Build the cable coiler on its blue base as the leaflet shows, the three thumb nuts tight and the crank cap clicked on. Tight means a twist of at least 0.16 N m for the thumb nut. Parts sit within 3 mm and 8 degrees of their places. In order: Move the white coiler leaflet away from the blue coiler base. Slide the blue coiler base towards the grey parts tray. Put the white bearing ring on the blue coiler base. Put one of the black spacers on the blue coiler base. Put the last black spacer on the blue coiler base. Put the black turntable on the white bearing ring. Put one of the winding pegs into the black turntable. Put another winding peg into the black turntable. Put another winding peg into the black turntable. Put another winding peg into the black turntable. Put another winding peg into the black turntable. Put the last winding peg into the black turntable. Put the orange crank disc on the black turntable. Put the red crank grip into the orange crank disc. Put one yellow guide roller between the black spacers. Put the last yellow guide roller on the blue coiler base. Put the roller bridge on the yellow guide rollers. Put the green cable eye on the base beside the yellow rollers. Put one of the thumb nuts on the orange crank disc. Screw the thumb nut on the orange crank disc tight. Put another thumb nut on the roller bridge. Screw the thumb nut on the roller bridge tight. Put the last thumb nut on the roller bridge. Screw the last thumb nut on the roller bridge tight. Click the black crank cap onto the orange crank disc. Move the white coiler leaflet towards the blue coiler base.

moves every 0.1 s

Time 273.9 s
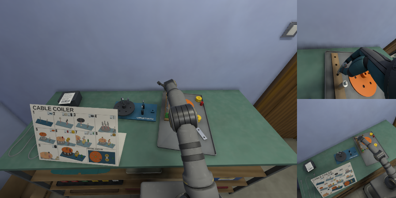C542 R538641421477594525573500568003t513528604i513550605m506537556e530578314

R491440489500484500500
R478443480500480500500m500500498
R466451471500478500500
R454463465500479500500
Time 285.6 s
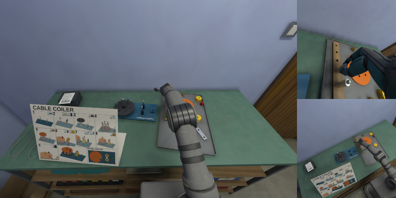C542 R536649411488598512569500573004t513527605i513550606m505537562e528575311

Rt501513496i502489496
R500497500t501512496m500500497
R500492500m500500497
R500482500500499500500
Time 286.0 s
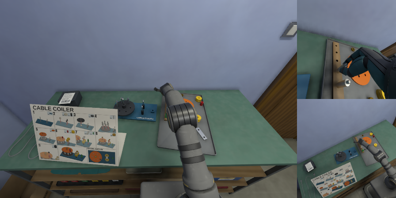C542 R536648411488598512569500573003t512528604i513550605m505537558e528574311

R500471500500497500500m500500497
R491465501500492500500
R476466503500486501500
R458472504500483501500m500500498
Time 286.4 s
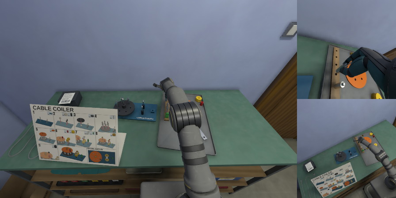C542 R533642422486598511561500579003t513528604i513550605m505537556e532575319

R443481504500483500500
R434487504500485500500
R429493502500487500500t502511497m500500498
R428496500500488500500
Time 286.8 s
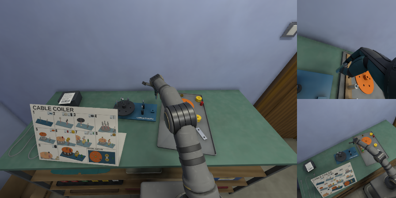C542 R515634413485598509550500587003t513528604i513550605m505537554e526572309

R428498497500489500500
R428499494500489501500
R429500490500489501500
R431503484500488501500
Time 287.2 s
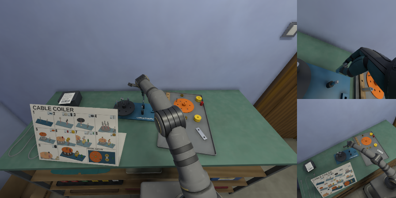C542 R492634411484598507539500592003t513528604i513550605m505537553e519576309

R433504477500487500500
R441507471500486500500
R453510468500485500500
R469512472500486501500
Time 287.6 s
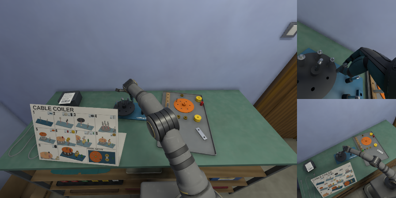C542 R472636402483599504524500597003t513528604i513550605m505537553e513576306

R483512480500488501500
R493509489500492501500
hold
hold
